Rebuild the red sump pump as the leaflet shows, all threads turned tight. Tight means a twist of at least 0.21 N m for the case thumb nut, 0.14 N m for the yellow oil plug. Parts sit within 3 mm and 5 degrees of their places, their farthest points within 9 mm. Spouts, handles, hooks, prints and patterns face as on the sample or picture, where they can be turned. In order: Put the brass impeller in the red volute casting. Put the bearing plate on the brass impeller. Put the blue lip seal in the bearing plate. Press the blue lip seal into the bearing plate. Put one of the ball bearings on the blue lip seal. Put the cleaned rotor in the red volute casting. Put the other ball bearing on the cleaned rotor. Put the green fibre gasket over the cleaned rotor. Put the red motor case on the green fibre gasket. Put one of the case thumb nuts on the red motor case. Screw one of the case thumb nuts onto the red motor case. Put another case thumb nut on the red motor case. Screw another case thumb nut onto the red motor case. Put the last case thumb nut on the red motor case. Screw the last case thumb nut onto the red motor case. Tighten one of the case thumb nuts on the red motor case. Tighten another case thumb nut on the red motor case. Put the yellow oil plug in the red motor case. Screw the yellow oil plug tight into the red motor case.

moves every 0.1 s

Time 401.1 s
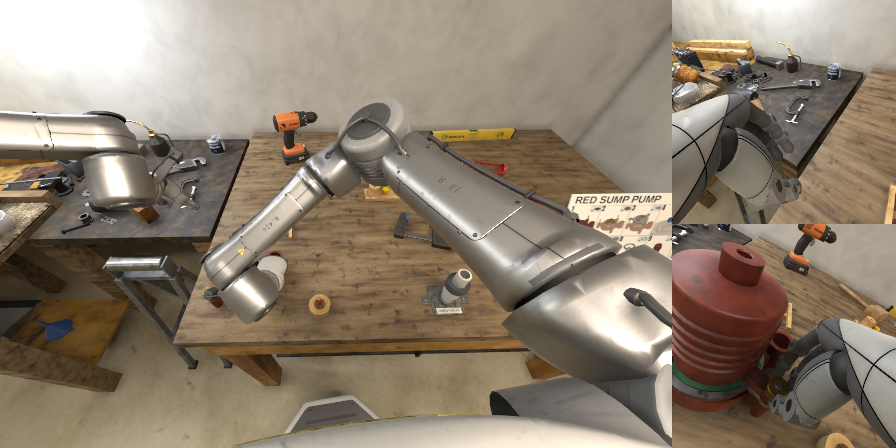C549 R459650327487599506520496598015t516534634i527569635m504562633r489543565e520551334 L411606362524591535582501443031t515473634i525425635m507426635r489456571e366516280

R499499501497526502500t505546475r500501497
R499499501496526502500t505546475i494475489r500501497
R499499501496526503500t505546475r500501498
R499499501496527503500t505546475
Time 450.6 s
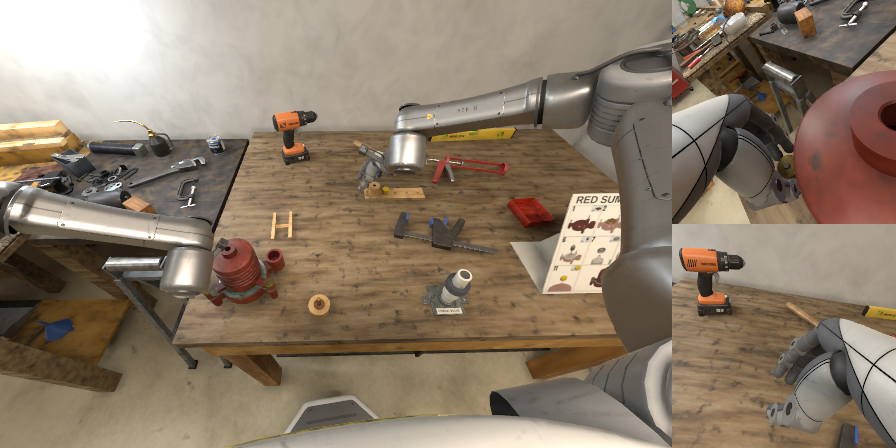C549 R524621397459591510524500597031t515527634i525574636m507574635r489543571e604532329 L417650323512599511597490479031t515473634i526426635m507426635r489457571e372545297

L501499498496472497500
L500499499499490499500
hold
hold
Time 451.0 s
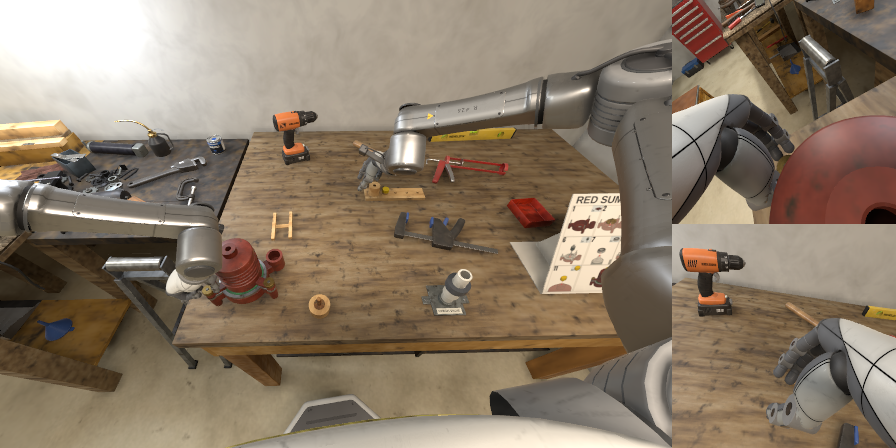C549 R524621397459591510524500597031t515527634i525574636m507574635r489543571e604532329 L418650323512599510599487504031t515473634i526426635m507426635r489457571e373547297

Lt500499500i500501500m500502500
Lt501495500i500504500m500505500
hold
Lt501496500i500504500m500505500
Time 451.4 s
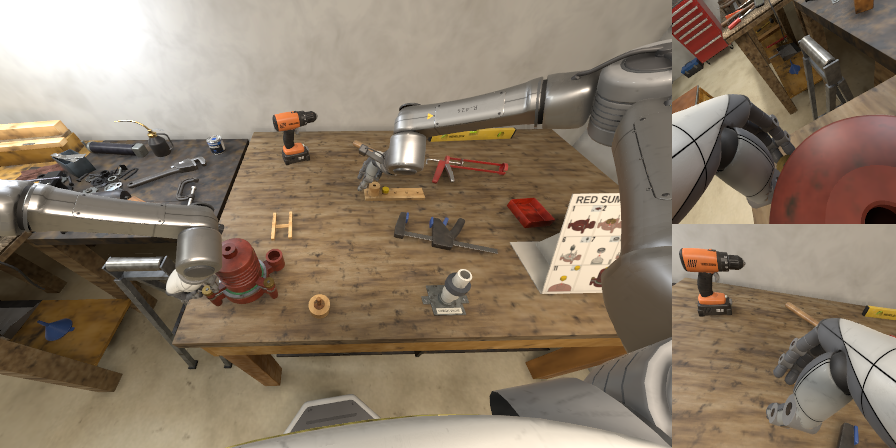C549 R524621397459591510524500597031t515527634i525574636m507574635r489543571e604532329 L418650323512599510599487504025t515471634i526429635m507430635r489457571e373547297

Lt500501500i500504500m500505500
Li500504500m500505500
Li500504500m500500499
Li500505500m500499499
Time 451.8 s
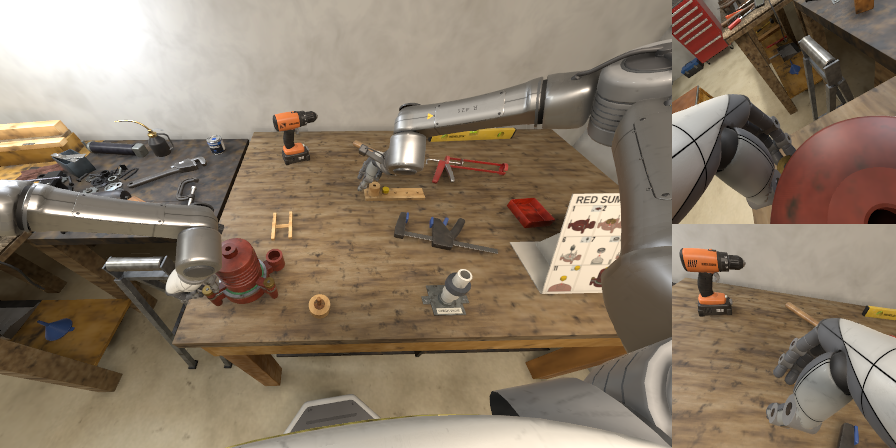C549 R524621397459591510524500597031t515527634i525574636m507574635r489543571e604532329 L417650323512599510599487504024t515472634i526433636m507432635r489457571e373547297

Lt501491498i499503499m500505498
Lt502477494i498508497m500512496r500499498
Lt502475493i498509496m500512496r500500497
Lt502475492i498511496m499513495r500500497
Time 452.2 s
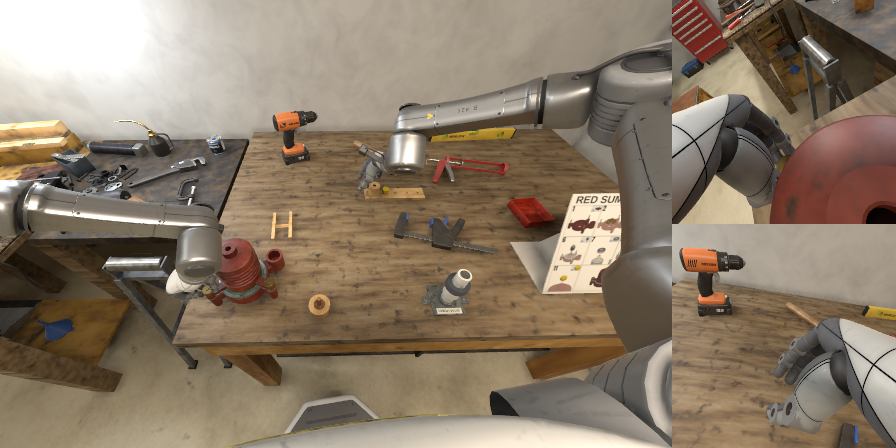C549 R524621397459591510524500597031t515527634i525574636m507574635r489543571e604532329 L418650323512599510599487504020t515469634i526434635m507433635r489456569e373547297

L501499499500501500500t502474491i498512496r500500497
L500500499501510501500t502474491r500500497
L500500498502519502500t502474491m500513494r500500497
L500500498503523502500t502474491r500499497e500491500
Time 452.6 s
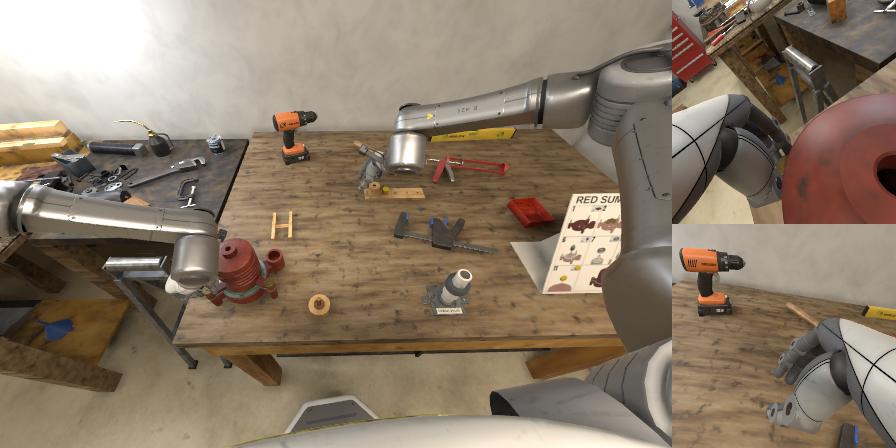C549 R524621397459591510524500597031t515527634i525574636m507574635r489543571e604532329 L418650323512599510599489490019t515469634i525433635m506434635r489457565e373546297

L500500499503524502500t503471489i498514495m500514494r500499497
L500499499503525503500t503467487i498516494m499516493r500499497
L500499498503525503500t504464485i497518493m499518492r500499497
L500500499503524502500t503465485
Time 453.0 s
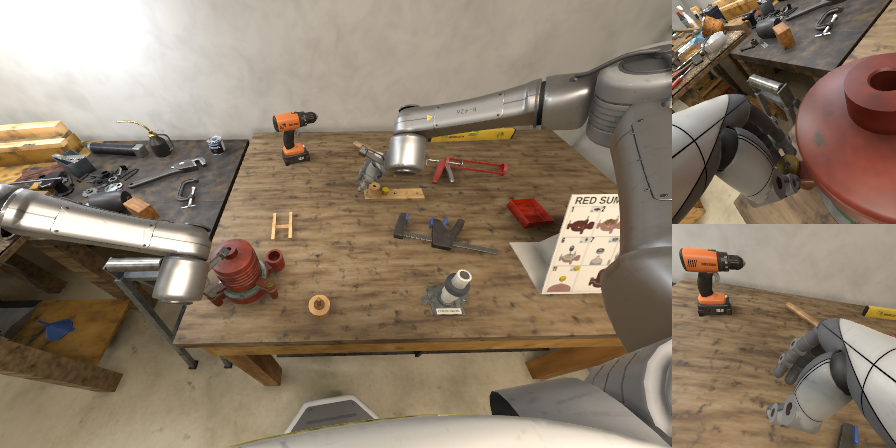C549 R524622397459591510524500597031t515527634i525574636m507574635r489543571e604532329 L417651323512599509587494450018t515468634i526433635m505435635r489455561e372543296

L500500499504524502500t503465485r500499499
L501499499504525502500t503465485m500515493r500499499
L501499500503525502500t503465485i497520492
L502499501503524502500t503466485i498522491m500512493
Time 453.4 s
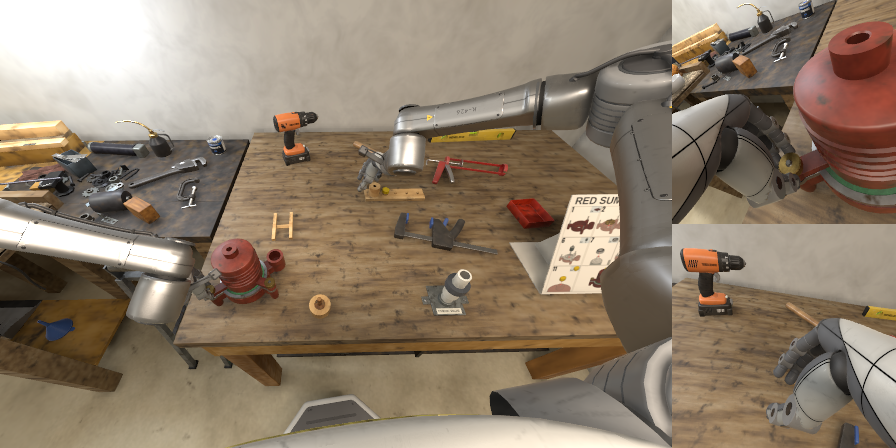C549 R524621397459591510524500597031t515527634i525574636m507574635r489543571e604532329 L418651323512599510566499425017t516468634i525431636m505438634r489454560e369540292

L502498500503522502500t503466485e496492492
L502498500502515501500t502466485m501512494
Lt502467486
L504498501501501500500t502468486i494522491m501510495
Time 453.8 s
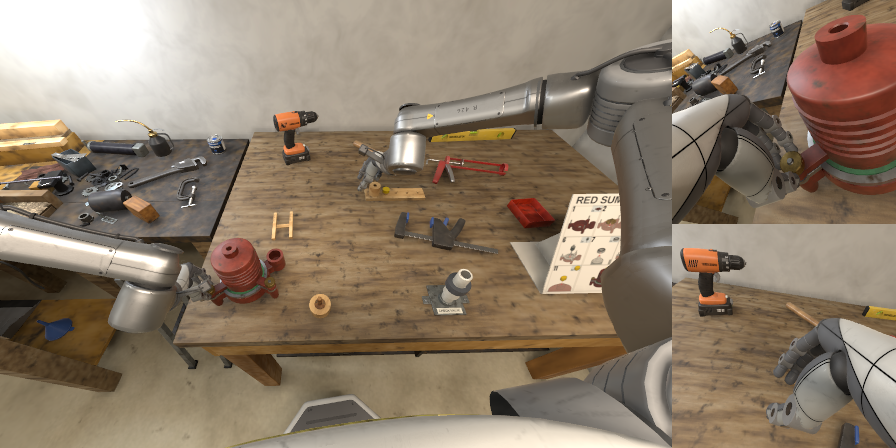C549 R524621397459591510524500597031t515527634i525574636m507574635r489543571e605532329 L417650323512599509548502413014t516466633i529432635m506440633r489454560e367537289

Lt502468486
Lt502468486
Lt501475491i496518494m500507497
Lt500491498i499506499m500502499
Lt500501500i501500500m500499500
hold
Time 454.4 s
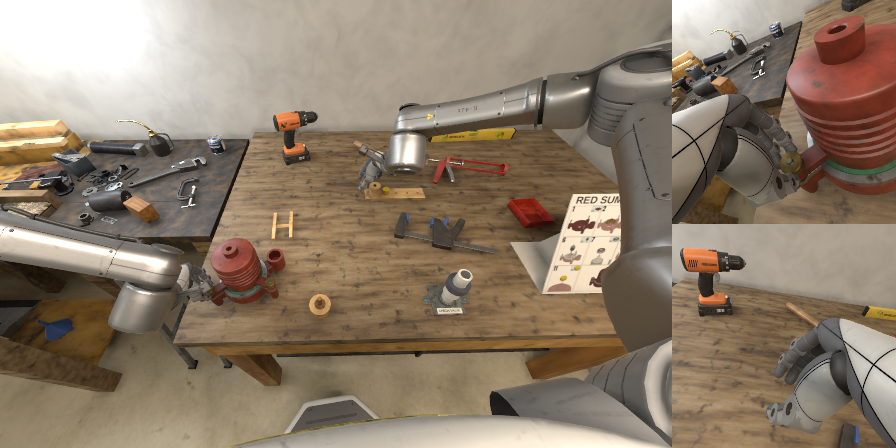C549 R524621397459591510524500597031t515527634i525574636m507574635r489543571e605532329 L417650323512599510548503412018t516468634i528430636m506438634r489454560e367537289

Li500499500
Lt500500499m500499500
L504498501t500502500i499497500m501497500
Lt499506500i499494499m501490500r500501503
Lt499506501i499495499m501487501r500502506
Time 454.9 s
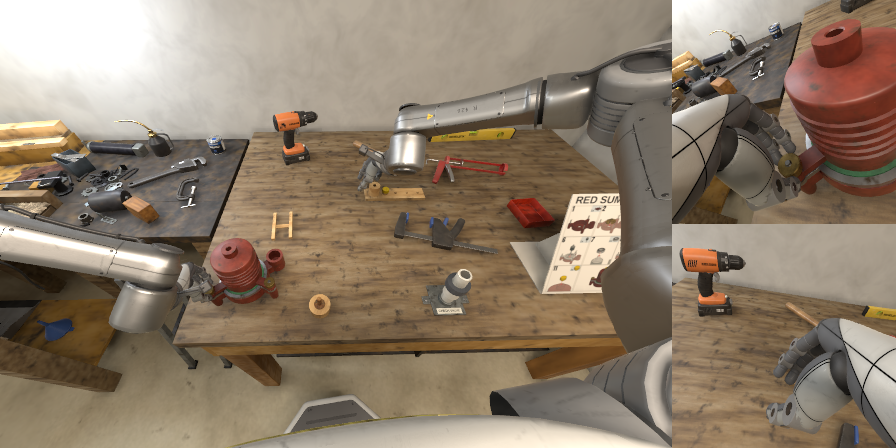C549 R524621397459591510524500597031t515527634i525574636m507574635r489543571e604532329 L418650323512599510548503412025t515471633i527427636m507433634r489454560e367537289

Li499499500m501489501r500502508
Lt500500501i499501500m500495501r500502507
Lm500500501r500501505
Lm500502500r500500503
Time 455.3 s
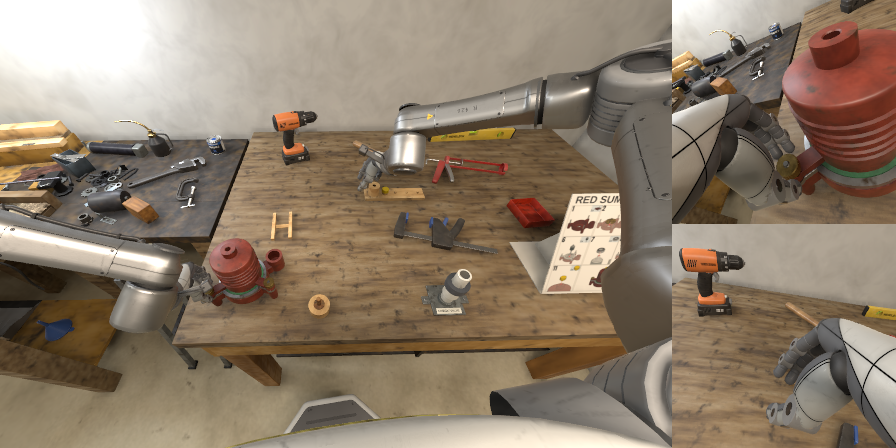C549 R524621397459591510524500597031t515527634i525574636m507574635r489543571e604532329 L418650323512599510548503412033t515474634i526426635m507424635r489457570e367537289

Lm500502500
Lr500500501
L501499499500496500500
L500499499498479498500
